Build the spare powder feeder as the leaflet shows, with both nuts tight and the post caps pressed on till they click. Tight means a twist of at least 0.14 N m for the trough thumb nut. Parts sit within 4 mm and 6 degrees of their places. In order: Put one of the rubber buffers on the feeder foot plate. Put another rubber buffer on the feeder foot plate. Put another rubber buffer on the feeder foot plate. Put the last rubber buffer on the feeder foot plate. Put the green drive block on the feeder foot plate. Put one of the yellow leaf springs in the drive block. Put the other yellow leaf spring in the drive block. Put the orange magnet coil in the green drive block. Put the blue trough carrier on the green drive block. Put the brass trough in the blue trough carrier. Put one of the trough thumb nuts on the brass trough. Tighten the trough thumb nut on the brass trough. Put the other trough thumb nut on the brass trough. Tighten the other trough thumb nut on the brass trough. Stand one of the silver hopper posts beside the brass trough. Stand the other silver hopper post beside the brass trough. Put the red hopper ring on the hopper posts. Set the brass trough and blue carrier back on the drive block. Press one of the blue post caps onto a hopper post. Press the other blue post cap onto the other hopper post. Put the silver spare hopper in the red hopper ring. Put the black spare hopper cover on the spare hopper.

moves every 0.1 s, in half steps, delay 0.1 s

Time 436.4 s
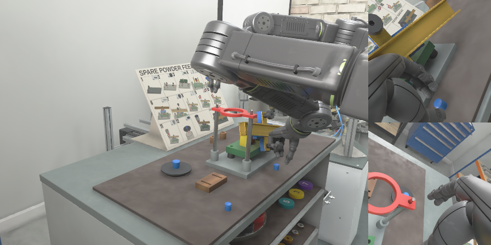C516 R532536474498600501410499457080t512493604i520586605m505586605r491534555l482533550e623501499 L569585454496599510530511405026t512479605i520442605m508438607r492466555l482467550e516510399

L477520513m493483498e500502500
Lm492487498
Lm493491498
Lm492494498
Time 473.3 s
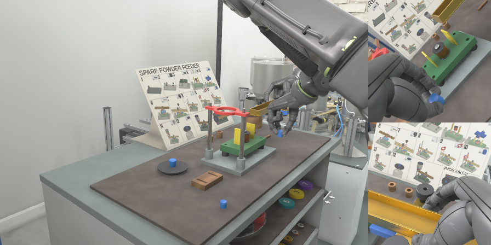C516 R577557515463585462425497566032t513517604i520559606m506564606r492536547l482535543e682519492 L564560445496600504565506424006t513470604i520451605m505452605r491464547l482465543e526476394

R451494439
R451494439
R451494439e462506519
R451496439e458508519
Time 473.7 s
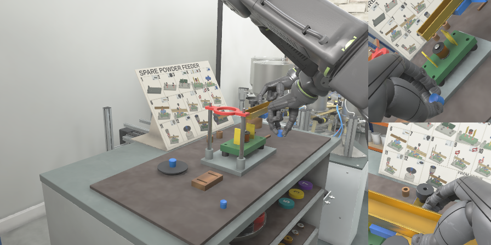C516 R569557505463585462425497566032t513517604i520559606m506564606r492536547l482535543e677521495 L564560445496600504565506424006t513470604i520451605m505452605r491464547l482465543e526476394

R451496439e456506519
R451496439
R451494439
R454494443
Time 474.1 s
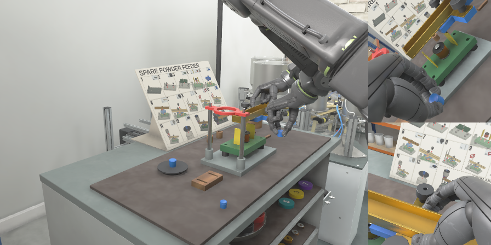C516 R561558496463585462425497566032t513517604i520559606m506564606r492536547l482535543e669522498 L564560445496600504565506424006t513470604i520451605m505452605r491464547l482465543e526476394

R457494446
R463496452
R469496459t505531489
R478496467
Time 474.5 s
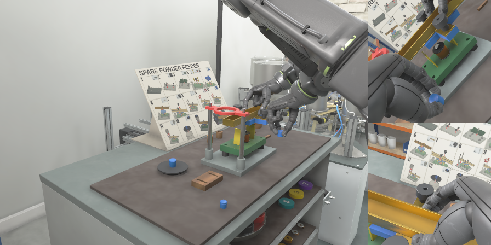C516 R554558488463585462425497566032t513517604i520559606m506564606r492536547l482535543e662524500 L564560445496600504565506424006t513470604i520451605m505452605r491464547l482465543e526476394

R482494474
R489494482t505535486i498482494m498479491
Rt505536486
hold
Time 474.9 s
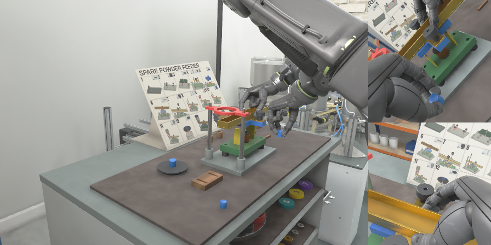C516 R551558485463585462425497566032t513517604i520559606m505564606r492536547l482535543e659525501 L564560445496600504565506424006t513470604i520451605m505452605r491464547l482465543e526476394

Rt505537485i499481494 Lt501487495m500505498
Rt504536485
Rt503535486i499482494
hold
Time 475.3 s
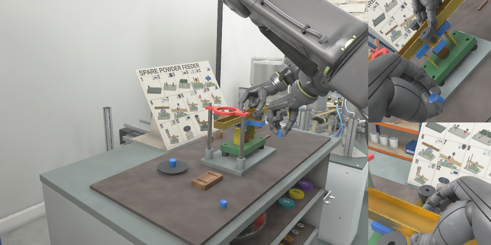C516 R551558484463585462425497566032t515517604i519559606m504563606r492536547l482535543e659525501 L564560445496600504565506424006t513470604i520451605m505452605r491464547l482465543e526476394

R501496496502496501500
R501496496504492501500t502534487m501481492
R501498496507490502500t502533488i499483495
R501498498507490502500t501532488m501482492
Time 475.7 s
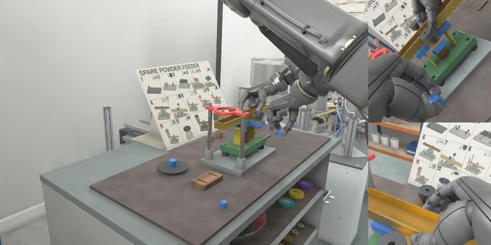C516 R551558484464585462424496564032t515517605i519559606m504563606r492536547l482535543e659525501 L564560445496600504565506424006t513470604i520451605m506452605r491464547l482465543e526476394

R501498498509490502500t501532489i499484496m500482493
R501498498507490502500t501531490i498485496
Rt502530490m499482493
Rt503529491i498487496m499483493
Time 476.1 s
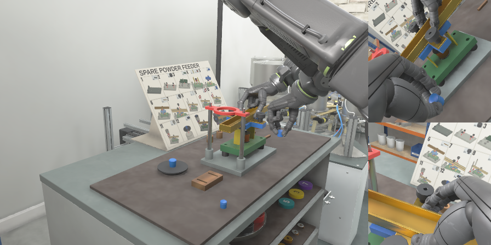C516 R551558484465586464420493560032t513516605i520559606m506563606r492536547l482535543e659525501 L564560445496600504565506424006t513470604i520451605m506452605r491464547l482465543e526476394

Rt505526492m499490497
R501494496t505523493i499488496m499491497
Rt505522494i499489497m499492498
Ri499488497
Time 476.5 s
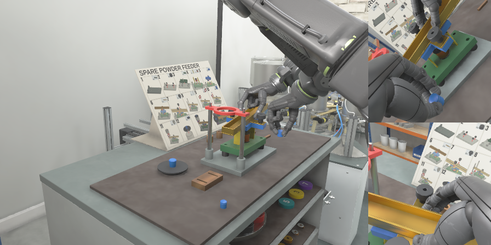C516 R551558484465586464419492558031t511517604i520560606m505560605r492536547l482535543e659525501 L564560445496600504565506424006t513470604i520451605m506452605r491464547l482465543e526476394

Rt505525493i499486497m500490497
Rt505530489i499483495m500487495
Rt505531489
Rt505533488i498480494m499484495
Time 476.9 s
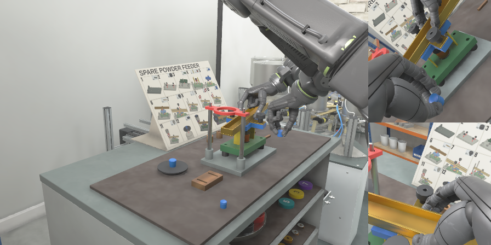C516 R551558484465586464419492558030t512517604i520560606m505560605r492536547l482535543e659525501 L564560445496600504565506424006t513470604i520451605m506452605r491464547l482465543e526476394

R501494498500502500500t506533488
Ri498481494m499485495
R501494498500504500500t506530490i498483495m500487495
R501494496498506501500t506526492i498486496m500489496
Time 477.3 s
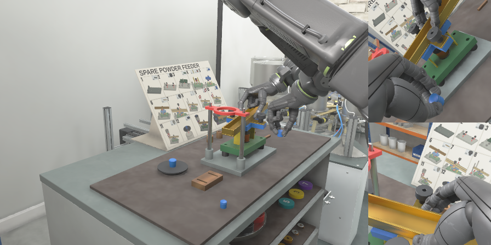C516 R551558484465586464420492559030t511517605i520559606m505560605r492536547l482535543e659525501 L564560445496600504565506424006t513470604i520451605m506452605r491464547l482465543e526476394

R501494496498508499500t506523494i498487497m500491497
R501494496498510499500t505520495i498488497m500492497
R501494496498510499500t505519496i499489497m500492498
R501496496498510499500t504518496m500493498
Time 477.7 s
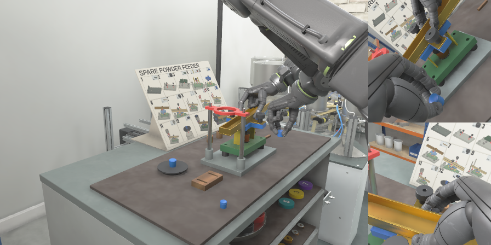C516 R551558484464586464422493562031t512516605i520560606m505560605r492536547l482535543e659525501 L564560445496600504565506424006t513470604i520451605m506452605r491464547l482465543e526476394

R503496495t505522495i499487497m499491498
R503496497498506501500t505527492i498485496m499489496
R503494497498504501500t505529491i498484496m499488496
hold
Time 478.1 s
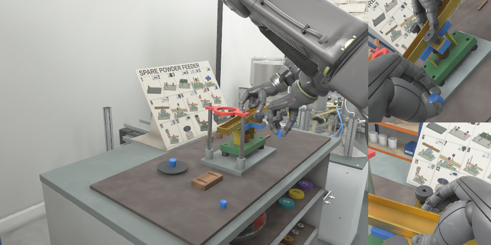C516 R551558484463586465425494566031t512516605i519560606m505560606r492536547l482535543e658526501 L564560445496600504565506424006t513470604i520451605m506452605r491464547l482465543e526476394

R501494496t505527491
Rt505526492i499484495m500489496
hold
Rt504524494i499485496m500490497
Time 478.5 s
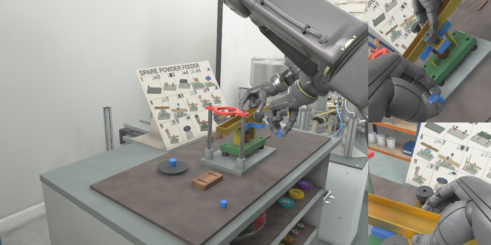C516 R551558484463586465426495567030t513517605i519560606m505560606r492536547l482535543e658526501 L564560445496600504565506424006t513470604i520451605m506452605r491464547l482465543e526476394

Rt504523494i499486496m500491497
Rt504522494i499487496
R499496498501500502500t505521495i499488497m500492498
Rt505520495i498489497
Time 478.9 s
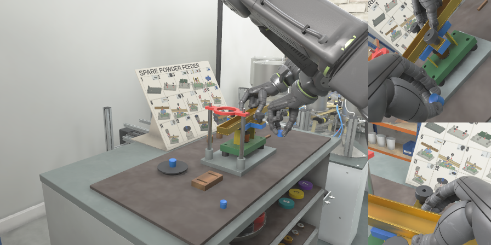C516 R551558484463586465426495567031t512516605i520559606m505560606r492536547l482535543e658526501 L564560445496600504565506424006t513470604i520451605m506452605r491464547l482465543e526476394

Rt505522494i498487497m500491497
R501496498
R501498498t504524493i499486496
R501500498t504526493i499485496m499490497
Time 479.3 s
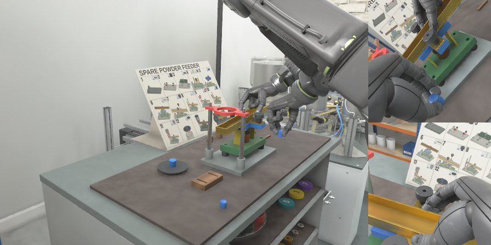C516 R550558484462586465426494567031t513516605i519560606m506560606r492536547l482535543e658526501 L564560445496600504565506424006t513470604i520451605m506452605r491464547l482465543e526476394

R501502496
Rt505525493m499490496
R501498496
Rt505523494i498486496
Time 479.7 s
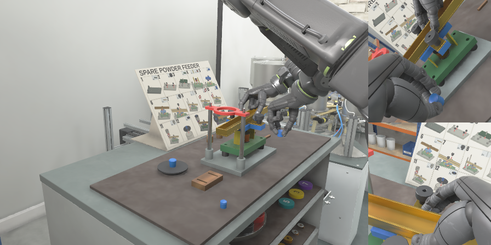C516 R550559484462586465426494567031t513516605i520559606m505560606r492536547l482535543e658526501 L564560445496600504565506424006t513470604i520451605m506452605r491464547l482465543e526476394

R501496498
hold
hold
Rt504526493
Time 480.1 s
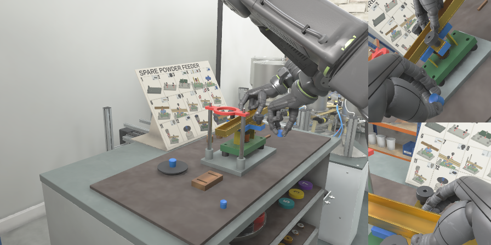C516 R550560484462586465426494567031t513516605i519560606m505559605r492536547l482535543e658526501 L564560445496600504565506424006t513470604i520451605m506452605r491464547l482465543e526476394

hold
R501494496502496501500
R500494494503494503500e500496500
hold
R498496494t504525493m500491497
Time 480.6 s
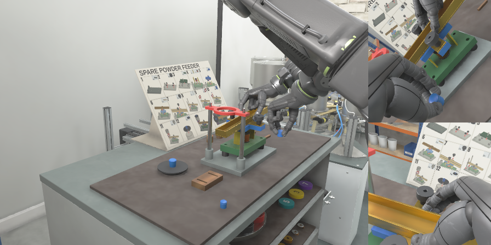C516 R550560484462586466424493565031t513516605i519560606m505560605r492536547l482535543e659526501 L564560445496600504565506424006t513470604i520451605m506452605r491464547l482465543e526476394

R501496496497500503500
R501498496495500504500
R503498497495500506500
R502500499495500506500
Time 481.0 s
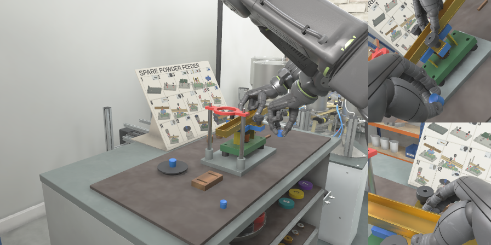C516 R550560484461585464424493565031t513516605i519560606m505560605r492536547l482535543e659526501 L564560445496600504565506424006t513470604i520451605m506452605r491464547l482465543e526476394

R502500499493500506500
R502500501
R504498499495500504500t503524493
hold
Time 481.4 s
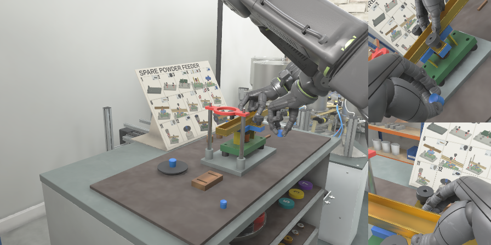C516 R550561484459583462424493565031t513516605i519560606m505560605r492536547l482535543e660527501 L564560445496600504565506424006t513470604i520451605m506452605r491464547l482465543e526476394

hold
hold
R499498496498502501500
R499500496494502502500 Lt503487496
R499502496
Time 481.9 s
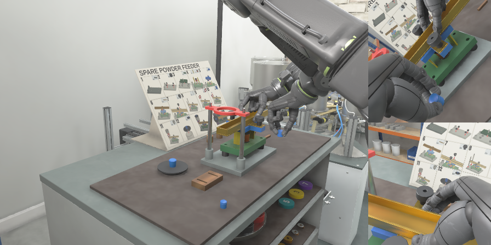C516 R550561484458582461425493565031t512516605i519559606m505560605r492536547l482535543e661527500 L564560445496600504565506424006t513470604i520451605m506452605r491464547l482465543e526476394

R499502496494502502500
hold
R501500496
hold
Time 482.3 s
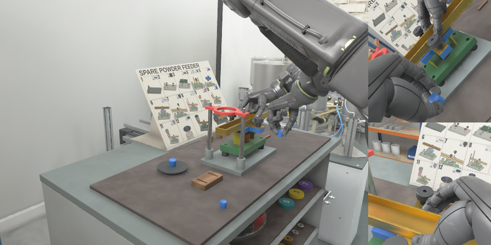C516 R550562484458581459425494566031t512516605i519559606m505560605r492536547l482535543e661528500 L564560445496600504565506424006t514471604i520451605m505452605r491464547l482465543e526476394

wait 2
R501500496500500500500t502513498i500493499m500495499
R501498496t500499500i500499500m500499500 Lt501487496m499504499
Ri500501500m500501500
Rt500499500i500501500m500502500
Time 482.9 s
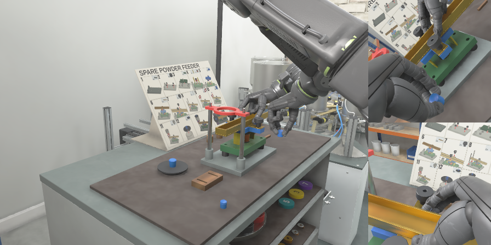C516 R550562484457581459425494566032t512515605i519560606m505560606r492536547l482535543e661528500 L564560445496600504565506424006t514470604i520451605m505452605r491464547l482465543e526476394

R499498496501500498500t500499500i500502500m500502500
R499498496505500496500t500498500i500503500m500502500
R499496496507500494500t501496500i500506499m500505500r500498502l500498502
R501494498507500496500t501498500i500504499m500503500r500499503l500499502
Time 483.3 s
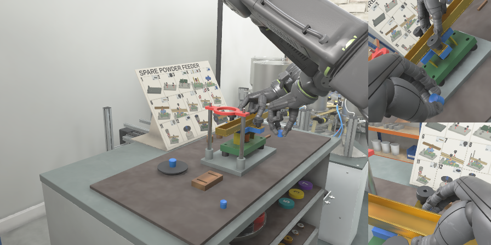C516 R550562483458581460425494566037t512514605i519563606m505563606r492536547l482535543e660528500 L565560445496600504565506424006t513470604i520451605m505452606r491464547l482465543e526476394

R507484502505500496500t501500499r500498506l500498505
R513472509i501500499l500500503
R517462514504494499500i501499500r500500503l500500502
R517460514506488500500r500500502l501500501
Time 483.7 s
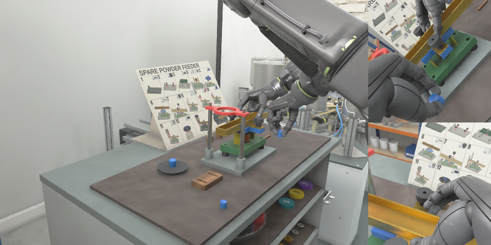C516 R551559485460584462425494566041t513513604i520566605m505566606r492534553l481534547e661526500 L564560445496600504565506424006t513470604i520451605m505452606r491464547l482465543e526476394

R514464511509476502500r500500502l501499503
R510472507513468500500
R505476503515460502500l500500501
R504480501518456503500e502486501
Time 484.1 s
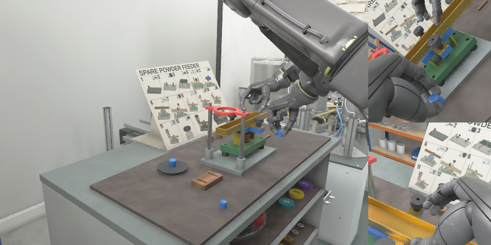C516 R553554487465586462417491555041t513513604i520566606m505566606r492534555l482533550e663523500 L565560445496600504565506424006t513470604i520451605m505452606r491464547l482465543e526476394

R503482497518454503500e499488502 Lt501487495
R503484495518454503500e495490504
R502484491518454503500
R501488489518454503500
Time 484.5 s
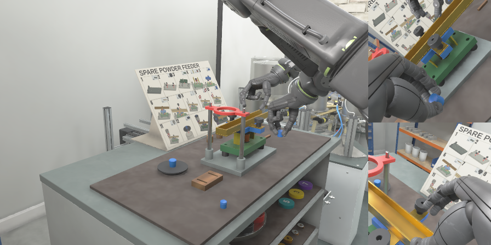C516 R554552487473589462406485531041t513513604i520566606m505566606r492534555l482533550e662521501 L565560445496600504565506424006t512470604i520451605m504452606r491464547l482465543e526476394

R502490487518454503500
R503492482520454503500
R503492480520456503500
R502494479520456503500
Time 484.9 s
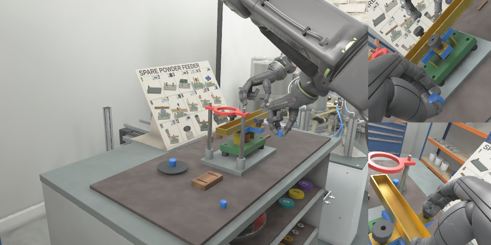C516 R555550485481592466402482505041t513513604i520566606m505566606r492534555l482533550e660522501 L564560445496600504565506424006t512470604i520451605m504452606r491464547l482465543e526476394

R500496477518456503500
R502496477518454503500
R502498477517454501500
R501498475517454501500
